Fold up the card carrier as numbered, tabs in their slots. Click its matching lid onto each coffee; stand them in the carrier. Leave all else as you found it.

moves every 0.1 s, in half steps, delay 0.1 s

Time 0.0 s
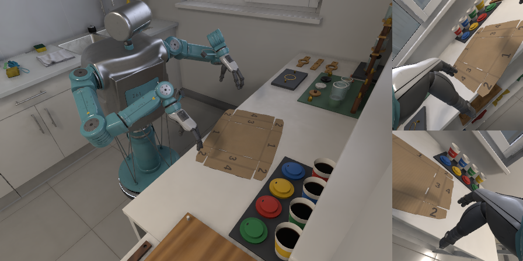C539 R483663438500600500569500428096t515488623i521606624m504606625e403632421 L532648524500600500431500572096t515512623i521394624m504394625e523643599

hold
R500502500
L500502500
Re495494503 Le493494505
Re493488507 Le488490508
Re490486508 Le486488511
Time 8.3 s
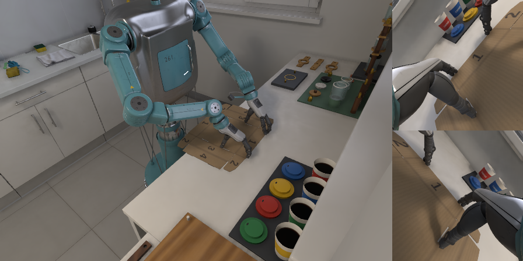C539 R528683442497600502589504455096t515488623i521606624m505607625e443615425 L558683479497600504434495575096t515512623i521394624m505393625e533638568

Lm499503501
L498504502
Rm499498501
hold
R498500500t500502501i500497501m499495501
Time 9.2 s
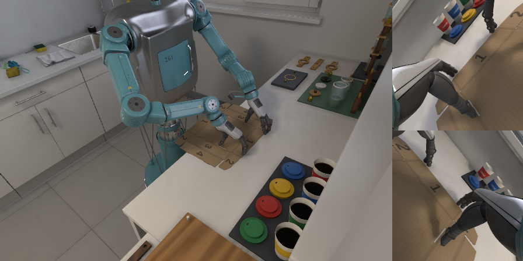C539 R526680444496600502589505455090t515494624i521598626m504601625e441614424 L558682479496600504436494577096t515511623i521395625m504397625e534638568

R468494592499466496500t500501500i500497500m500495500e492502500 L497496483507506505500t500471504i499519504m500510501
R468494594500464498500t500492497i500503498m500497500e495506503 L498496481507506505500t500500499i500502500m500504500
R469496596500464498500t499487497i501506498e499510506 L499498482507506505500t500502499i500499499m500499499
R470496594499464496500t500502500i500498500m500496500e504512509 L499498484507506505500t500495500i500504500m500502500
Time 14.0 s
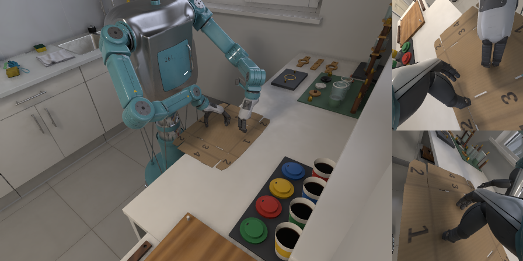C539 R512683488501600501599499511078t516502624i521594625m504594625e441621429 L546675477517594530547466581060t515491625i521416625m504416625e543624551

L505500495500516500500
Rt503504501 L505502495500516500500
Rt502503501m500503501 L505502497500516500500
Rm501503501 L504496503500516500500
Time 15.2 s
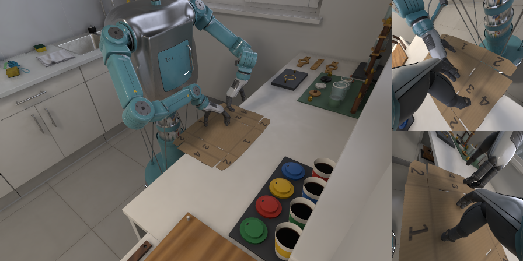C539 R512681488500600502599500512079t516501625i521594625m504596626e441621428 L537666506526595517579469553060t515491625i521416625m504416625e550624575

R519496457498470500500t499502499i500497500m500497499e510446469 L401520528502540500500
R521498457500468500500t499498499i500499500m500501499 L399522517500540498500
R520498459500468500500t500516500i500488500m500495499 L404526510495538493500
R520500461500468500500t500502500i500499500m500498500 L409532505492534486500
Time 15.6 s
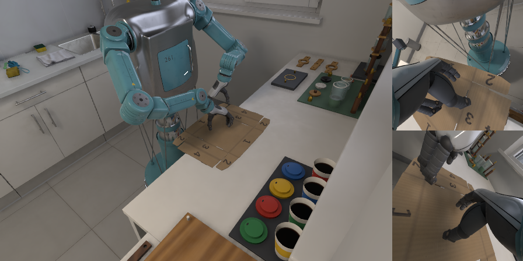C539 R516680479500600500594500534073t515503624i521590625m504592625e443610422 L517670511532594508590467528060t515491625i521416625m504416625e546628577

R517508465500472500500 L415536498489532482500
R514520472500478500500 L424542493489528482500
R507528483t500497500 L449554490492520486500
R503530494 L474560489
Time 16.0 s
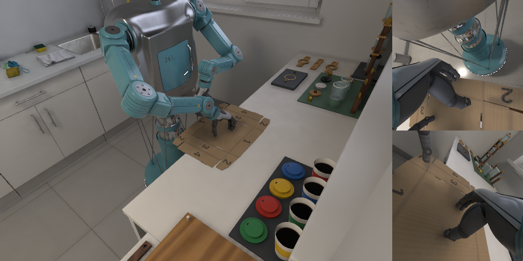C539 R519683472500600500586500551069t515505624i521589625m504590625e448601420 L500678510544590493590457511060t515491625i521416625m504416625e539634572

R498526498498500502500 L491542492
L499518496
Rt499502500 Lm500496501
Rm500503501 Lm500495501
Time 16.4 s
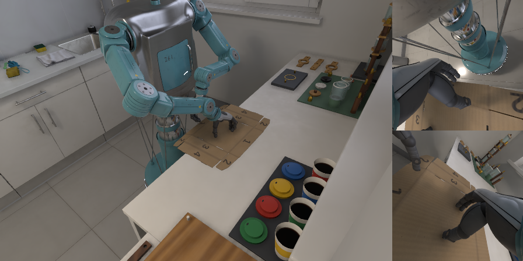C539 R520683473501600500586499551070t516503624i521589625m504587625e449601421 L498685508545589492589456509059t515491625i521416625m504419625e536637571

Rm500504501
Rt498503501 L509482506502498502500m500494501
L521448516503494505500m499494501
Rt498504501i500501500m500505501 L539434520506486509500
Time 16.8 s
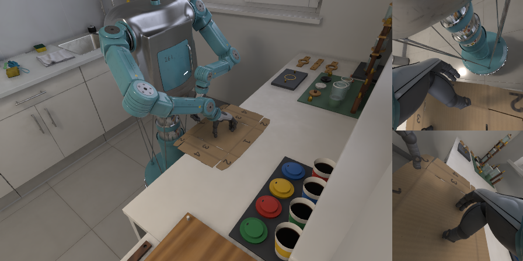C539 R520683472501600500586499551070t516503624i521589625m504587625e449601420 L499682509544590492590457510061t515491625i521416625m504415625e536636571

L557448513509478516500m499500500
Rt497504500 L566464505511470518500m500502500
Rm499506501 L571472500509466516500
Rt497504500m499506502 L574478494506464511500m501502500
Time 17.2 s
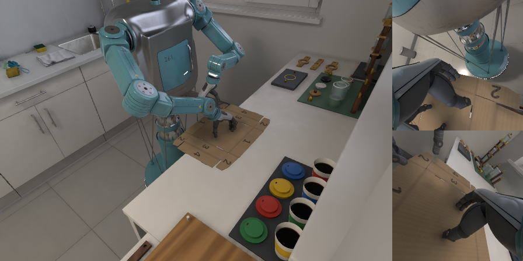C539 R520683472500600500586500551070t516503624i521589625m504588625e449601421 L510672512534594504591466523061t515491625i521416625m503414626e543632576

L578482489505462507500
Rt497505500m499507502 L576486484504462503500
L575488482500462500500
L570492477500462500500
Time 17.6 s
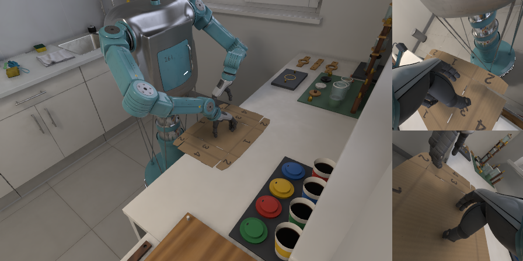C539 R520683473501600500586499551071t516503624i521590625m504588625e449601420 L525668511527595516583469547060t515491625i521416625m504415626e547627579

L561496471500462500500
R496526497500500502500m500508502 L550498465500462500500
Rt496506501 L542500461500462498500
R496514497t496500501i500504500m500514501 L534502460500462498500
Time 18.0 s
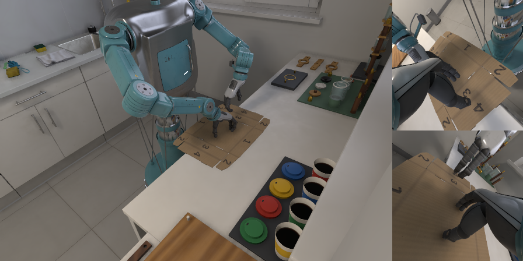C539 R520683472501600500586499551071t516503624i521590625m504588625e449601420 L537667505521595522566469568060t515491625i521416625m504415626e549626578

R494494497m499516501 L529506457500462498500
R490484508500508502500t496497500m499516500 L525506454500462500500
R482484531500524500500t501496499m500506499 L525504456500462500500
R473492544500536498500t503497499i500501500m501494499 L522504457500462498500
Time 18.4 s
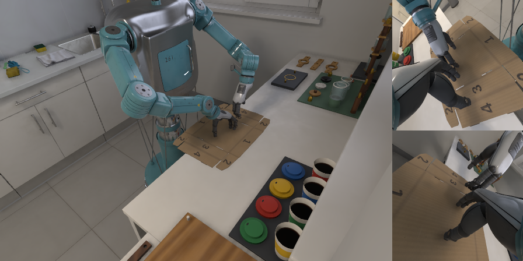C539 R518681474500600500588500547081t512503625i521593625m503603626e447601420 L543668496514595528545468584060t515491625i521416625m504415626e548626572

R473496546500540498500m501491500 L521506455500462498500
R473500544500540498500t502499500 L519508453500462498500
R473506546500538498500t501499500 L519508455500462500500
R479514537500530498500 L517508456500462500500
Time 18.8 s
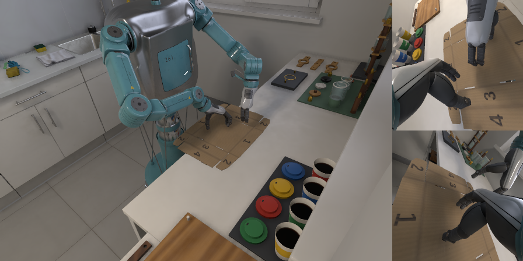C539 R512680483501600500598499520080t515500624i521594625m504595626e441614424 L547669486506594532519467593060t515491625i521416625m504415626e546627564

R489526516e496526520 L514510458500462498500
R497526504497504495500 L515510456500462498500
R498516502494500491500 L515512456500462500500
R494514501490500490500 L515512456500462500500
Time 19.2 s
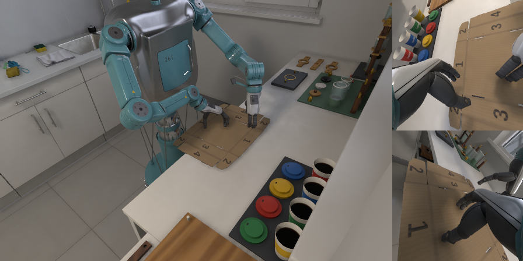C539 R511683487504600499599496510081t515498624i521594625m504593625e439621428 L549671477497594533493467594060t515491625i521416625m504415626e543626555

R494514501488498489500 L515512456500462500500
R496514501492498490500t500502501 L515512456500462498500
R496514499 L512514458500464498500
Rt500503501 L509524465500470500500
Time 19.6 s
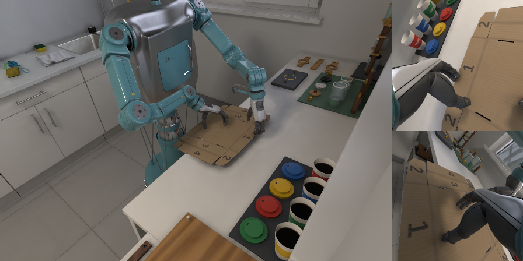C539 R510683487512599492599488511081t515498624i521594625m504593625e437624430 L552673468488594532467466588060t515491625i521416625m504416626e540625546

R498514498500500502500m500502500 L507538477500480500500
Rt501503500 L504538491500490500500
Rm500502501 L501522496
hold
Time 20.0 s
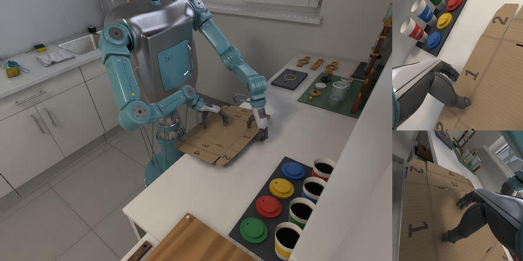C539 R510683487512599492599489511081t514498624i521594625m504594625e437625430 L553680464483594530456466583060t515491625i521416625m504416626e536624540

Rm500502501
Rt501504501 L502500500
Rm500503501
Rt502504501
Rm501503501 L495500505
Rt502504500 L483500513
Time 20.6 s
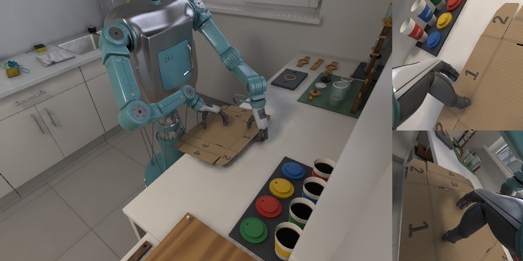C539 R510683487512599492599489511080t514499624i521594625m504594625e436625430 L553680464484594530456466583060t515491625i521416625m504416626e536624540

R501516496503500505500 L480500517
R501518496508500512500 L488500512
R503520494511498516500 L495498505
R503522494513498519500 L495498503
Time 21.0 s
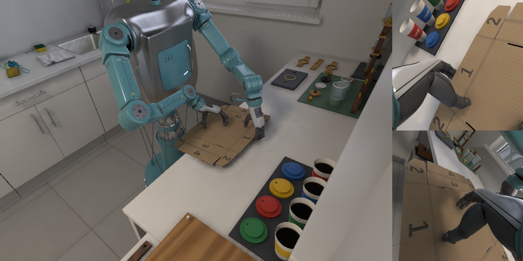C539 R510683487509599494599491510081t514499624i521594625m504594625e437624430 L550679466484594530456466583061t515491625i521415625m504416626e536627544

R501522496511500516500t502505501 L495490507500504500500
R498522498t502506501 L492478509500512500500i501504500
Rm500505502 L489470512500520500500
Rt502507501 L486470518500528500500i500505500
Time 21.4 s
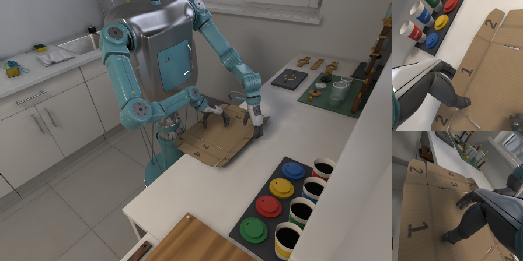C539 R511683487502600501599498510081t515497624i521594625m504593624e439621428 L548677468485594531459466584061t515491625i521413625m504416626e536627545

L481474523500534500500
Rt502507501 L477482526500536502500
Rt502507501m501506502 L474492530500538502500i501505501
Rt502507501 L474502530500538502500
